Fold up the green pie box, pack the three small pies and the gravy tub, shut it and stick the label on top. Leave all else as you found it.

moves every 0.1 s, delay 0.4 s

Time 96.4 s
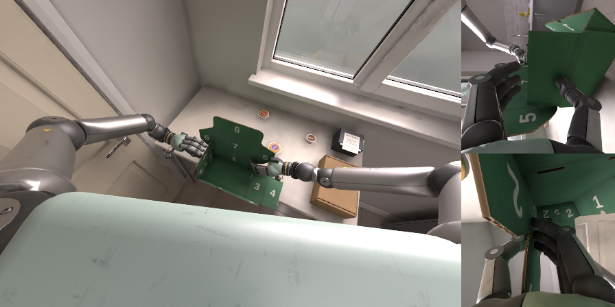C562 R525667327416540538456491411000t500482642i523496644m500497643r477496643e625580271 L464655337589516458486599507060t500540645i523462646m500463646r477462647e388581308 E507561

hold
L505499498
hold
Lt500499500
hold
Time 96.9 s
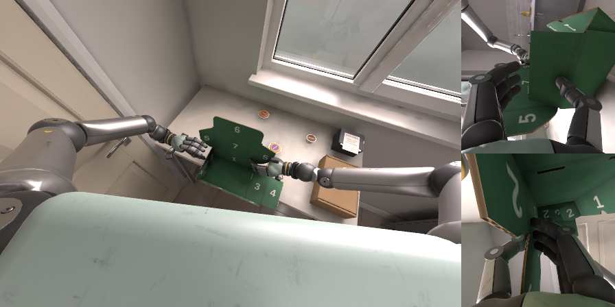C562 R525667327416540538456492411000t500482642i523496644m500497643r477496643e625580271 L465655336590514458487599506060t500540645i523462646m500463646r477462647e388582308 E507561

hold
L505500498t500497500i500503500m500503500r500503500
L504502499t500493500i500507500m500506500r500507500
L503504499t500490500i500510500m500510500r500510500
L503504499t500495500i500502500m500502500r500502500
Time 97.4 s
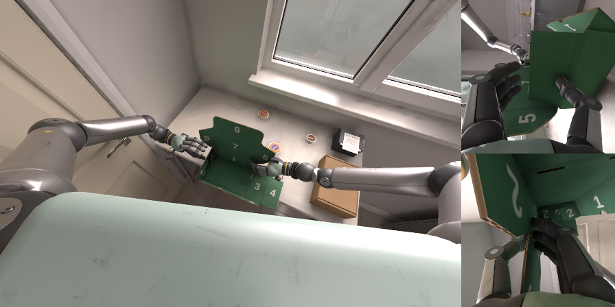C562 R525667327416540538456492411000t500482642i523496644m500497643r477496643e625580271 L465655336590514458487599505060t500540645i523462646m500463646r477462647e388582308 E507561

L502504499500500499500t500491499i500504499m500504499r500504499
L501505499501500501500t500481495i500510498m500510498r500510498
L498505500502501503500t500472490i500516496m500516496r500516496
L496505501503501505500t500472489i500516496m500516496r500516496
L493504502504500509500t500483494i500512498m500512498r500512498
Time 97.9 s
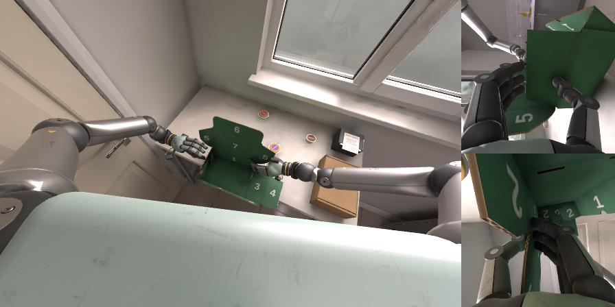C562 R525667327416540538456492411000t500482642i523496644m500497643r477496643e625580271 L464656336590514458487599505046t500533644i523470647m500469646r477469647e389582309 E507561

R499510493 L491503503505500512500t500517507i500492503m500492503r500492503
L492506502506500514500
L496510501507500516500t500521508i500489503m500489503e491483500
L501512498508500517500
L505511497509500517500
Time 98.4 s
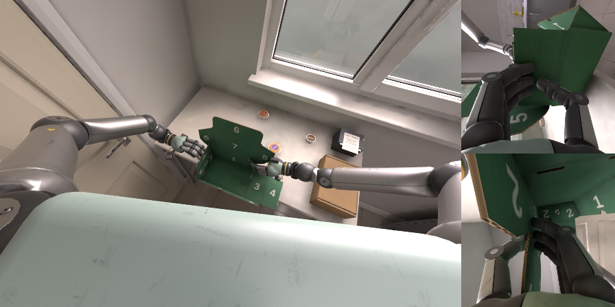C562 R524667327416539538456491411000t500482642i523496644m500497643r477496643e625580271 L463659337588523459479597510001t500505635i523486643m500486642r477486643e388580309 E507561

L508509494510500516500
L509506493511500515500
L509504493510500512500r500499501
L508503494508500509500
L505502496505500505500
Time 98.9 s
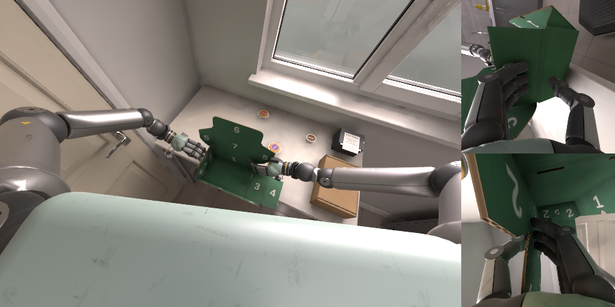C562 R524667327416539538456492411000t500482642i523496644m500497643r477497643e625579271 L461665338577553464452585523034t500526645i523475646m500475646r477475646e383572308 E507561

Li500500501
hold
hold
L504503496504498501500t500504500i500495501m500496500r500497499
L506503494507497503500t500507500i500490501m500493500r500493499
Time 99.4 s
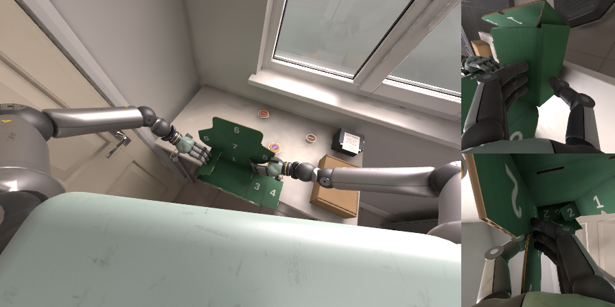C562 R524667327416539538456492411000t500482642i523496644m500497643r477497643e625580271 L465667336566571474438570534035t500527645i523475646m500474646r477474647e379568306 E507561

L507504494506498505500t500507500i500488502r500494500
L506505496505499506500i500488502
L506507497504499506500i500491502m500498500
L504508497504499507500r500499500
L502509497503499507500i500498501
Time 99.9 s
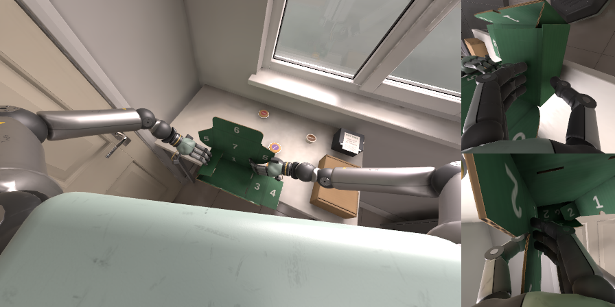C562 R525667327416539538456492411000t500482642i523496644m500497643r477497643e625579271 L466667335564574481435566537043t500531645i523472646m500470646r477470646e378568305 E507561

L501509498503499507500i500501500
L499509498503499506500i500503500
L497509499503499506500i500505500
L494509500502499506500i500507500
L493511501502499507500i500510500m500505501
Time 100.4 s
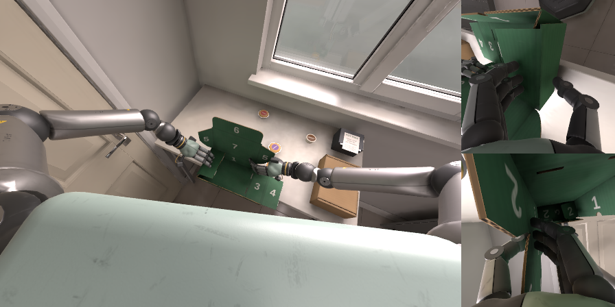C562 R524667327416539538456492411000t500482642i523496644m500497643r477497643e625580271 L467670335556582486427556540051t500534645i523460647m500466646r477467647e378568306 E507561

L494511501502500506500i500513499m500507501
Li500517499m500510501r500504500
Li500520498m500512500
Li500523497m500514500r500506499
Li500525497m500515500r500507499
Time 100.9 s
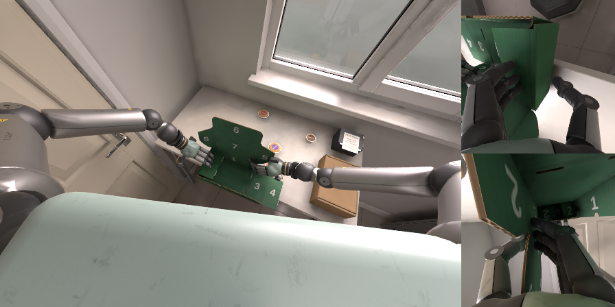C562 R524667328416539538456492411000t500482642i523496644m500497643r477497643e625580272 L465671336550586490423549541057t500534645i523454648m500460647r477463647e379567307 E507561

Li500527496m500517499r500507499
Li500528496m500517499r500507499
Li500529495m500518499
L495510500501499503500i500530494m500518498
L497505500498500496500i500531494m500519498r500505500
L498499499495501489500i500531494
L501498499497501492500i500526494m500513498r500499500
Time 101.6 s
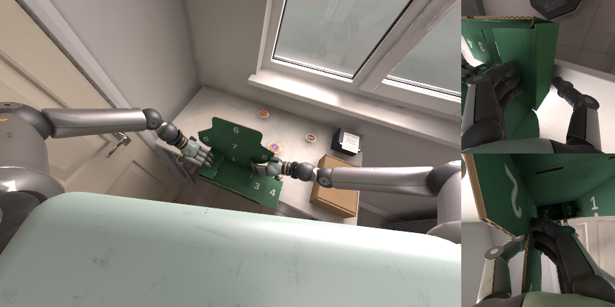C561 R524667328416539538456492411000t500482642i523496644m500497643r477497643e624580272 L466671336550586489424550541055t500534645i523457647m500462647r477466646e379567308 E507561

L503500498m500501500r500496500
L502503498502500502500i500511497m500490501e503497504
L498506500502500503500i500507498m500488501e504498505
L497508500502500505500i500504500m500490501
L497510500503499506500i500502501
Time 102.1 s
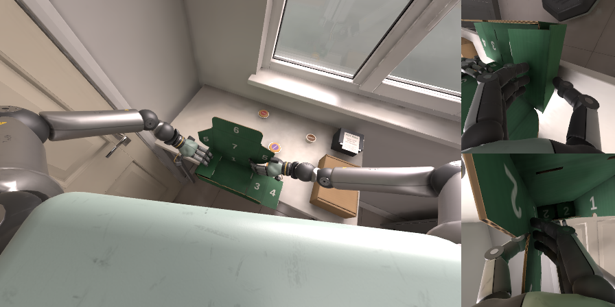C562 R524667327416539537456491411000t500482642i523496644m500497643r477497643e625580271 L467669335559579484430560538037t500534645i523478644m500479645r477471646e378568305 E507561

L496510500503499506500i500502501
L495511501503499506500i500502501
L493510501503500506500i500503500
L492509502504500506500i500505500
L493507501503499505500i500506500
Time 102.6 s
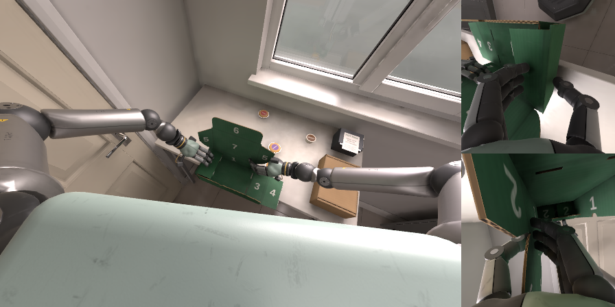C562 R524667327416539538456491411000t500482642i523496644m500497643r477497643e625580272 L466670336555582486427555539049t500535645i523476644m500468646r477467646e379567307 E507561

hold
hold
Li500510499
hold
Li500511499m500502500
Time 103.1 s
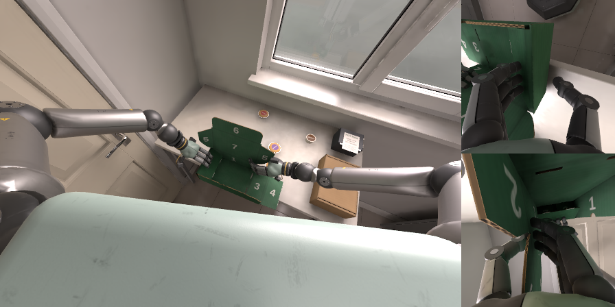C562 R524667327416539538456491411000t500482642i523496644m500497643r477497643e625580271 L464673337548587491422547541051t500535645i523465647m500466647r477467646e379567307 E507561

hold
L498503499500500501500t500498500i500506499m500501499r500501500
L501506497503500507500t500495500i500502500m500500499r500504501
L505508495506499514500i500501500m500499500
L508508494507498518500t500495500m500500501r500505500
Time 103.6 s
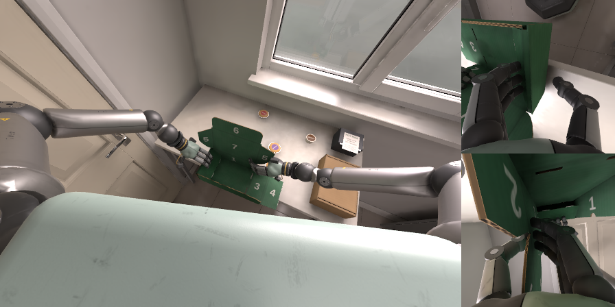C562 R524667327416539537456491411000t500482642i523496644m500497643r477497643e625580271 L464673336547588492421546541051t500535645i523466647m500466647r477467646e379567307 E507561

L507507495508498518500t500499500r500501500
L506506496508498518500t500493498i500505499m500504499r500504499
L505507497507498517500t500483495i500511498m500510498r500510498
L504511498505498513500t500473489i500516496m500515496r500516496
L502514499504499508500t500481493i500511498m500510498r500511497
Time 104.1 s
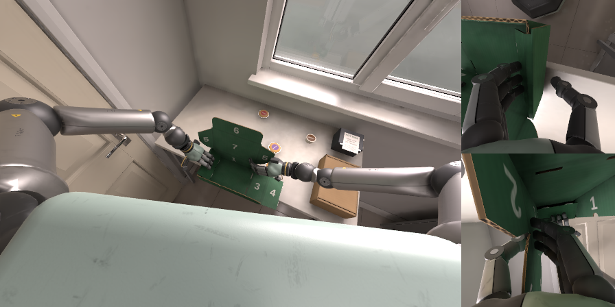C562 R524667327416539538456491411000t500482642i523496644m500497643r477497643e625580271 L466676335532595498414530542047t500531645i523465647m500466647r477469647e385568312 E507561

L500510499502500504500t500510504i500501502m500500502r500497502
Lt500515506i500497503r500494503
L501506498t500516506m500497503r500494503
Lt500508502i500499501m500499501
Lt500501500r500500499
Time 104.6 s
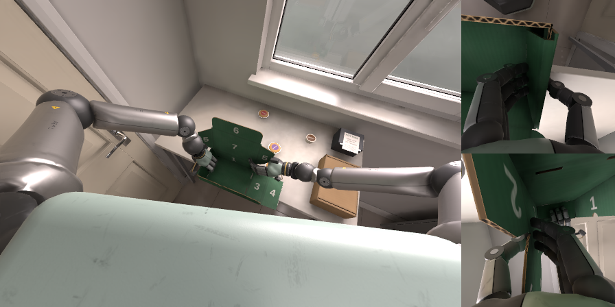C562 R524667327416539537456491411000t500482642i523496644m500497643r477497643e624580271 L467680334507599511409502541020t500515640i523477644m500478644r477479644e398571320 E507561

Lr500501499
L498500500t500497500i500501500m500502500r500503500
L495500502498500501500t500494499i500502499m500502499r500505500
L492500503497500501500t500494500
L493499503498500501500t500494499r500500499
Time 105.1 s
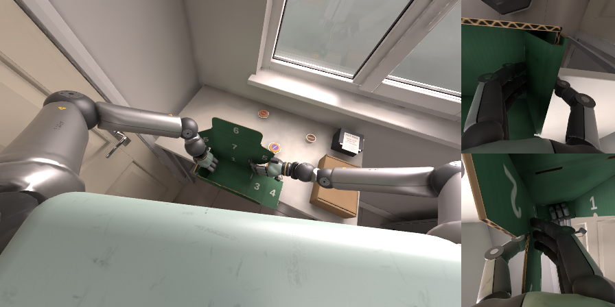C562 R524667327416539537456491411000t500482642i523496644m500497643r477497643e625580271 L468681334506599511409501541038t500529646i523473647m500474647r477473647e400572321 E507561

Lt500495500i500501499m500502499r500501499
Lt500495500m500502499
Lt500495500i500501499m500502499r500501499
Lt500495500i500501500m500501500r500501500
Lt500495500
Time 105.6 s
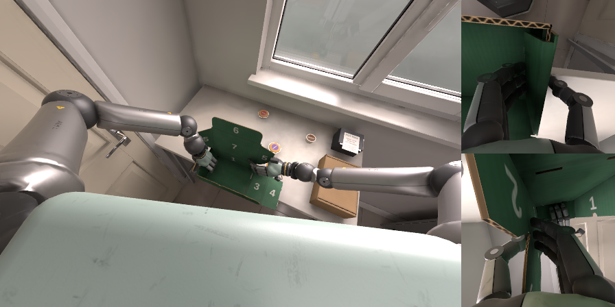C562 R524667327416539537456491411000t500482642i523496644m500497643r477497643e624580271 L466681335505600508409501541033t500523645i523472647m500472647r477473647e400571321 E507561

Lt500495500i500501500r500501500
L498500499499500499500t500495500
L498500499498500496500t500495500e492496497
L497499500496500492500t500495500
L497497500495501489500t500495498i500504499m500505499r500505499
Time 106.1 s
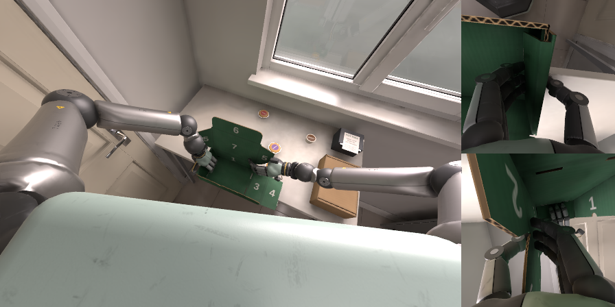C562 R524667327416539537456491411000t500482642i523496644m500497643r477497643e625580271 L466681335505600508409501541028t500517645i523470647m500471647r477471647e400571321 E507561

L498497500496501490500t500485492i500511497m500512497r500512497
Lt500475485i500517496m500518495r500517495
L500499500500500500500t500474483i500517495m500518494r500518494
L500499500501500502500t500474484i500517496m500518495r500518495
Lt500474484i500515496
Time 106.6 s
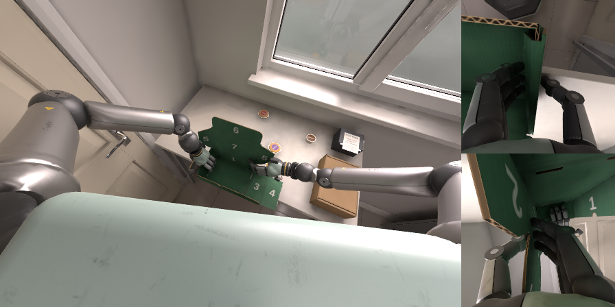C562 R524667327416539537456491411000t500482642i523496644m500497643r477497643e625580271 L465681335514599503410512541023t500512645i523470647m500471647r477471647e394569318 E507561

Lr500514496
Lt500474484
hold
hold
Lt500476485r500510497
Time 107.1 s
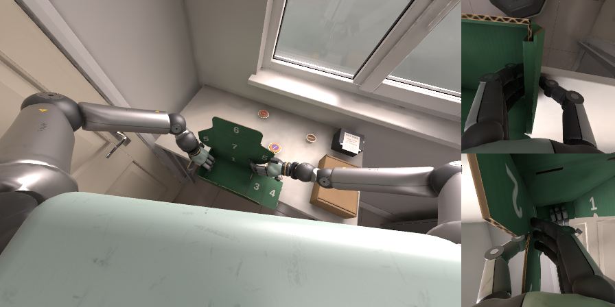C562 R524667327416539537456491411000t500482642i523496644m500497643r477497643e625580271 L465681335517599502410515541011t500508643i523479645m500479645r477479645e393570317 E507561

hold
Li500508498m500510497
L504502499502500503500t500477485r500510497
L505505499503499506500
L505507499504499508500
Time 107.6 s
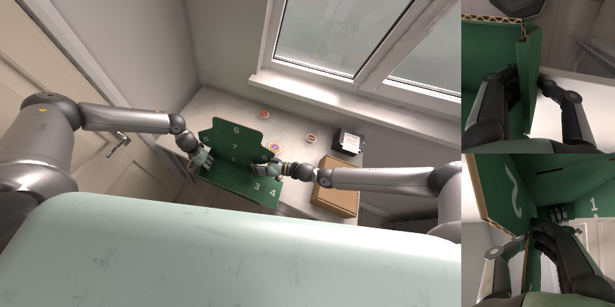C562 R524667327416539537456491411000t500482642i523496644m500497643r477497643e625580271 L465681335517599502410514541005t500505642i523482644m500482644r477482644e393569317 E507561

L505510499504499509500
L506514498503499509500i500510498m500511497r500511497
L506516498503499508500
L505515498502500505500
hold
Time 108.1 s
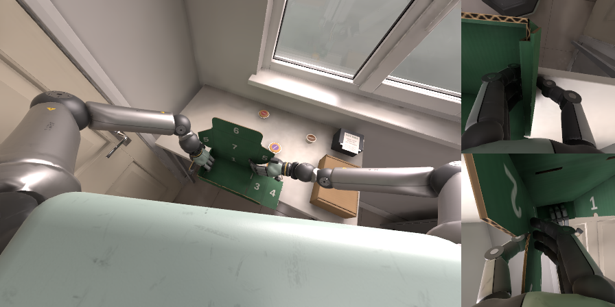C562 R524667327416539537456491411000t500482642i523496644m500497643r477497643e625580272 L465682335509599506409506541003t500504642i523482644m500483644r477482644e397570320 E507561

L504512499499500500500
L504509499
L504506499499500499500
L505504499499500499500
L505504499499500499500
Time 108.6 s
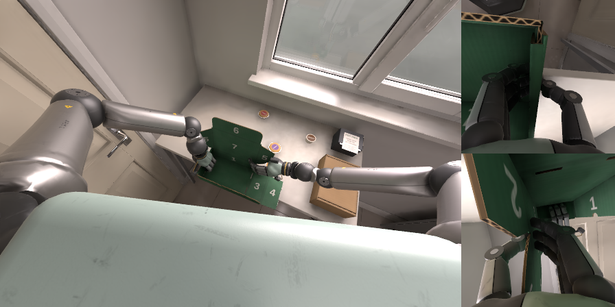C561 R524667328416539538456492411000t500482642i523496644m500497643r477497643e625580273 L465683336499599511409495540003t500503641i523482645m500482644r477482644e404572323 E507561

hold
hold
Rt500518492i500492495m500493496r500493496
Rt500506498i500497499m500498499r500497499
Rt500499500i500501500m500501500r500501500
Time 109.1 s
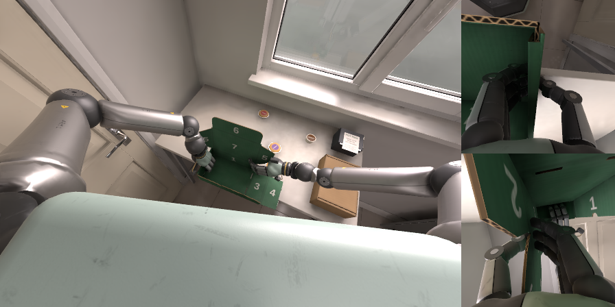C562 R524667327416539537456491411000t500482642i523496644m500497643r477497643e625580272 L465682336501600509409497541003t500503641i523482645m500482645r477482645e402571322 E507561

hold
Ri500501500m500501500r500501500
Rt500500499i500502500m500501500
R499501498t500498500i500504500m500503500r500503500
Rt500492501i500510501m500510501r500511501
Rt500486502i500517502m500518502r500518502
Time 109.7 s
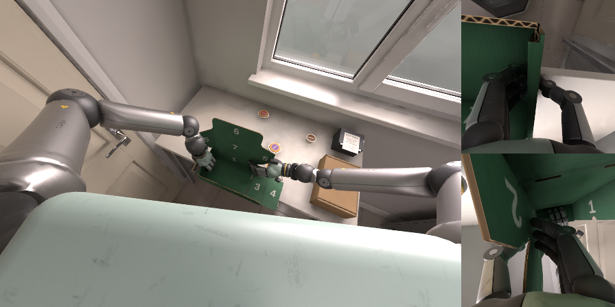C562 R524669326416541537456490411001t500480643i523496644m500498644r477499644e624580271 L465682335502600509409498541003t500503641i523482645m500482645r477482645e402571321 E507561

Rt500482502i500521502m500523503r500519502
Rt500489501i500519501r500517502
Rt500496501i500513501m500511501r500511501
Rt500502500
Rt500503500
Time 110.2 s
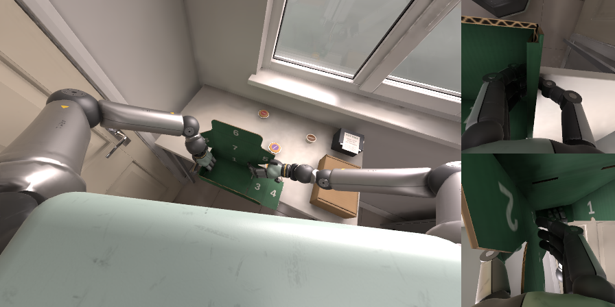C562 R524670325416541537456490411022t500471644i523509645m500510645r477511645e624581271 L466682335502600509409498541003t500503641i523482645m500482645r477482645e402571321 E507561

Rt500504500i500502500
Rr500501500
R502499499500500499500t500503500
R510497498499499492500t500503500e508490494
R519494498499498485500t500504500e513479493
R524493497498497482500t500504500
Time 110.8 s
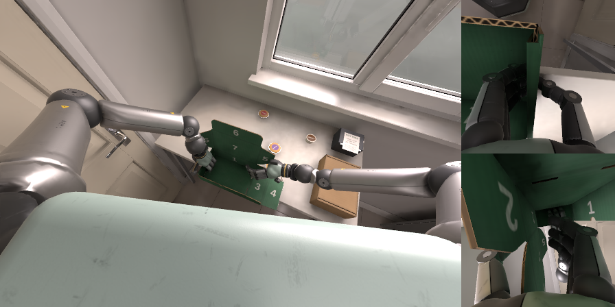C562 R524670325416541537456490411042t500466645i523525647m500525646r477525646e624581271 L466682335502600509409498541003t500503641i523482645m500482645r477482645e402571321 E507561

R522494497498497483500t500504500
R513496498499498489500t500503500
R504499499
hold
hold
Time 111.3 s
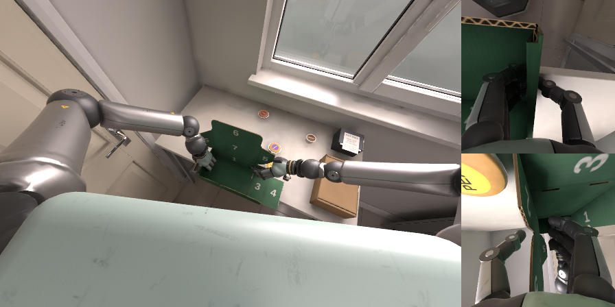C562 R532668324426558533457497410037t500470645i523526647m500525646r477525646e629573269 L466682335502600509409498541003t500503641i523482645m500482645r477482645e402571321 E507561

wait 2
R499499499
R498499500
R498499500
hold
R499500499
hold
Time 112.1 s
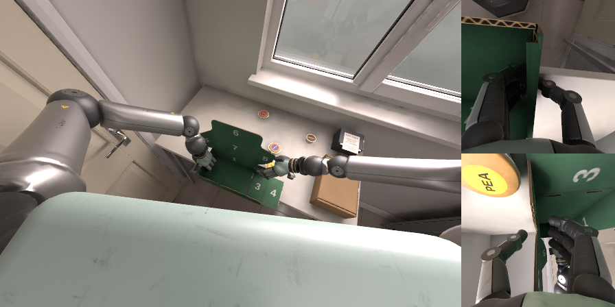C562 R535667324429563532458499409035t500472645i523526647m500525646r477525646e630569268 L466682335502600509409498541003t500503641i523482645m500482645r477482645e402571321 E507561

R497500502500500499500 L499504499
R491501508500502498500 L494503505500501501500
R490503511499503495500 L490503510500502501500t500479487i500511496m500512496r500512496
R500507504496502490500 L487502514
R510510497494500486500 L487502513500501500500i500513495m500514495r500513495
R515512493493500485500 L489505509
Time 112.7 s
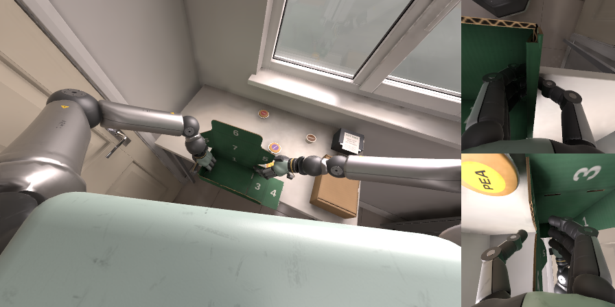C562 R534668325429563532458499409035t500472645i523526647m500525646r477525646e629569269 L465682335502600509409498541003t500503641i523482646m500482645r477482645e402571321 E507561

R513510493494500487500 L492506505501501501500
R507505496497500492500
hold
hold
hold
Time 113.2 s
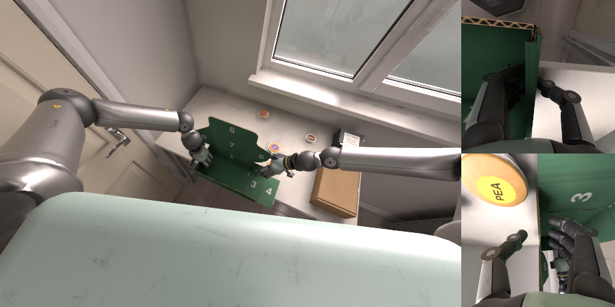C562 R536672325443578527456500410035t500472645i523526647m500525646r477525646e626567275 L461682341503600509410499543003t500502641i523481645m500481645r477481645e399570320 E507561

hold
hold
hold
R498499500
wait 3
R496503489500500499500
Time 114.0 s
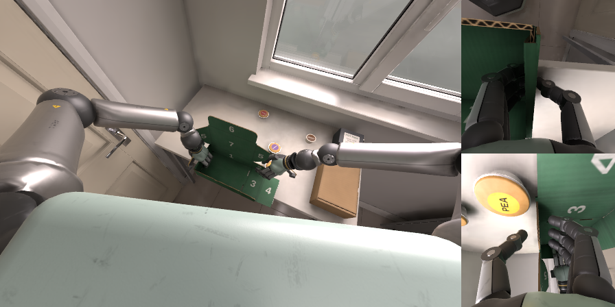C562 R538674325449582525456500410035t500472645i523526647m500525646r477525646e625566277 L461682342503600509410499544003t500502641i523481645m500481645r477481645e399570320 E507561

R492507478500501497500
R486506474501501494500
R480501477502500492500
R474499481502500492500
R473499487502500492500t500501500
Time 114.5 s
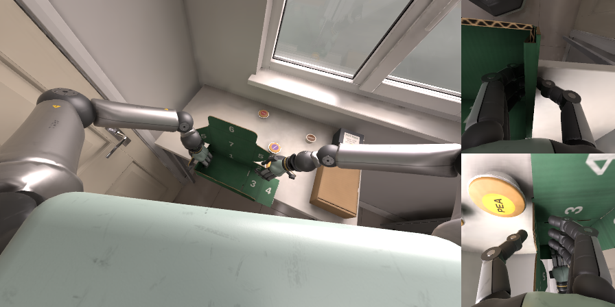C562 R537675322449583525456500410035t500472645i523526647m500525646r477525646e625566277 L461682342503600509410499544003t500502641i523481645m500481645r477481645e399570320 E507561

R482499493501500495500
R493499497
Rt500502500
hold
hold
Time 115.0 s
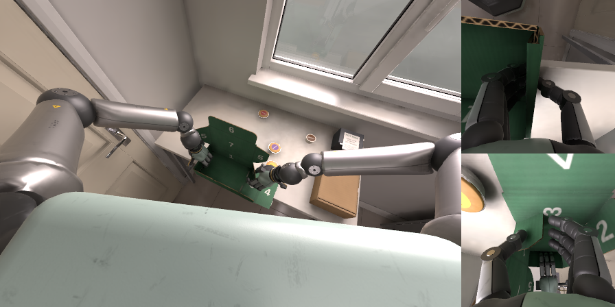C562 R526676312461588528456509411036t500472645i523526647m500525646r477525646e620571283 L461682342503600509410498544003t500502641i523481645m500481645r477480645e399570320 E507561

hold
R485501498503502495500t500502499
R472502497506503490500
R466502501508503488500t500502499
R468502508509503488500
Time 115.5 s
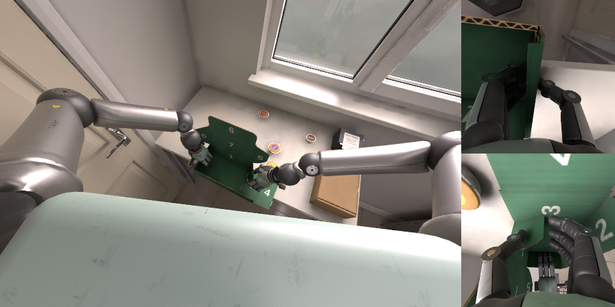C562 R526676312461588528456509411035t500472645i523526647m500525646r477525646e618571284 L461682342503600510410498544003t500502641i523481645m500481645r477480645e398570320 E507561

R473503516510503488500
R478503522509502488500
R485502525507502491500e461509514
R491501526505501494500t500499501e474501510
R496500517
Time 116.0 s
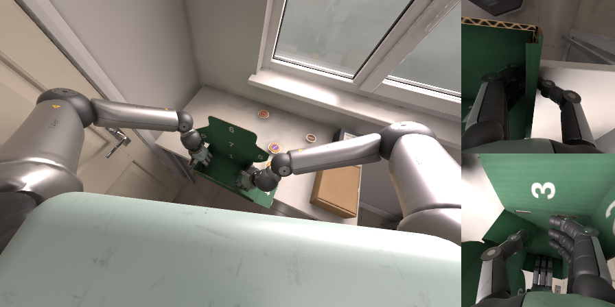C562 R513677314479589540455527415033t500474644i523526647m500525646r477525646e602578297 L461682342503600510410498544003t500502641i523481645m500481645r477480645e399570320 E507561

hold
hold
Rt500498500
hold
hold
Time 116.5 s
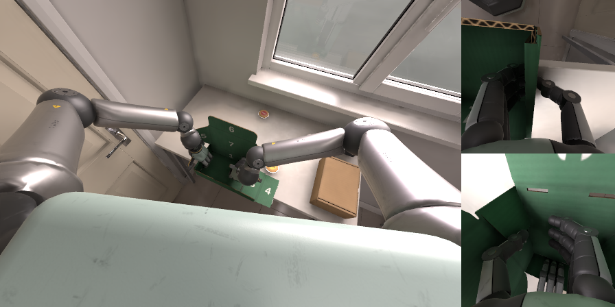C562 R508678326491587548458540419033t500474645i523526647m500525646r477525646e585582304 L461682342503600509410499544003t500502641i523481645m500481645r477480645e399570320 E507561

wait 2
R501500500
R502500500
hold
R500500499
hold
R500497497t500497501i500502500m500502500r500502500
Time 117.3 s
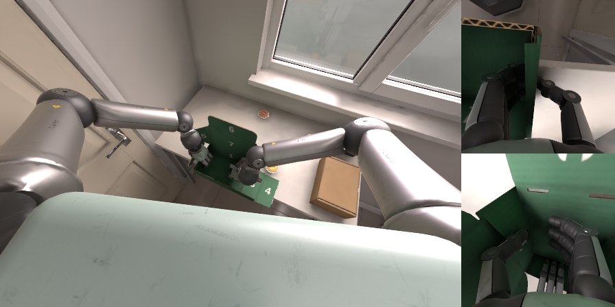C562 R508678326491587548458540419035t500473645i523526647m500525646r477525646e585582304 L461682342503600509410498544003t500502641i523481645m500481645r477480645e399570320 E507561

R501484487497499503500t500492500i500505500m500506500r500506500
R503471476494499507500t500488500i500509500m500509500r500509500
R504467471490503510500t500484500i500511500m500511500r500511500
R505470471485508511500e524487494
R505479477483513510500t500496500e519488496
R504486483482516509500t500501500
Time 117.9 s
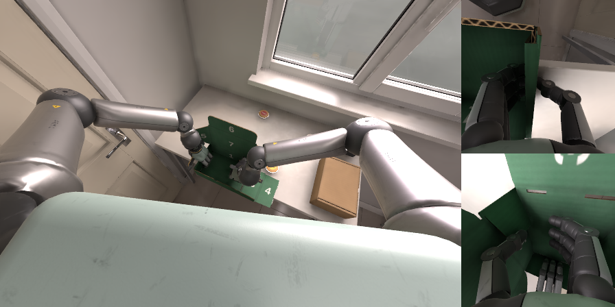C562 R509676323489588547457538418039t500471645i523527647m500527647r477527646e587581303 L461682342503600509410499544003t500502641i523481645m500481645r477480645e399570320 E507561

R504490486481517509500
R504491486481516509500
R505491485481517509500
R505491486481517509500
R505492486482516509500
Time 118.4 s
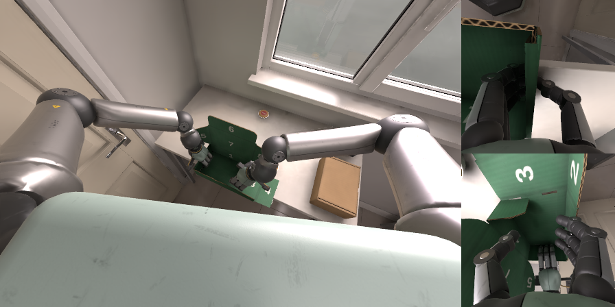C562 R510662310477594527439508421062t500458645i523538647m500537647r477538646e598575300 L461682342503600509410498544003t500502641i523481645m500481645r477480645e399570320 E507561

R505492486482516510500
R506495484483517510500 Lt500481488i500512496r500515495
R507498483484518511500
R509503480487519513500
R511507477490519515500e535507449
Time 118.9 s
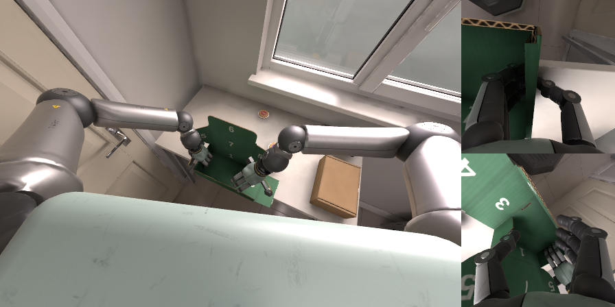C562 R512658302465594503420472448061t500459645i523538647m500538647r477538646e609575292 L461682342503600509410498544003t500502641i523481645m500481645r477480645e399570320 E507561

R512513475494520516500e535506440
R512517474497520516500
R509522476499520515500
R503526480500518514500
R493526493501512509500
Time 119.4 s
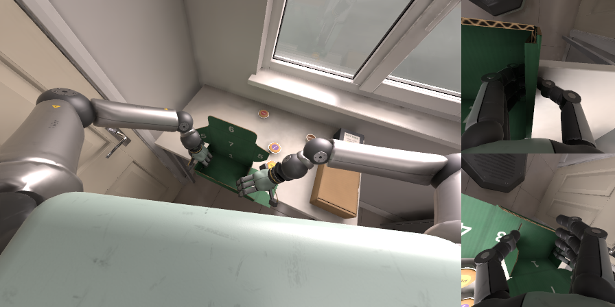C562 R516658291443582495419443488061t500460645i523538647m500538647r477538646e625578272 L461682342503600509410498544003t500502641i523481645m500481645r477481645e399570320 E507561

R485523507
R487515520500501500500
R496506527
R502500530500500498500
R503498529500500497500t500501500
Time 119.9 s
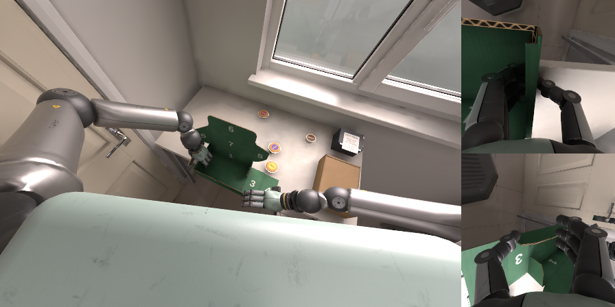C562 R518669283426566514435425513061t500460645i523538647m500538647r477538646e632584248 L460682343503599510410498544003t500502641i523481645m500481645r477481645e398570321 E507561

R498497529500500497500e492498523
R490495529500500497500e489500526
R483495527499500496500t500502499 Lm500515494r500513496
R479495522499500496500
R475495517500500497500
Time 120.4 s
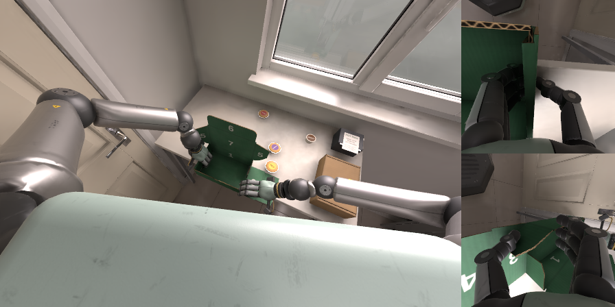C562 R516673295428567515434426514061t500459645i523538647m500538647r477538646e628588255 L460682342503600510410498544003t500502641i523480645m500481645r477481645e399570320 E507561

R472496511500500497500
R469497506500500496500
R469498501499500496500
R469500493499500497500
R473501489500500497500
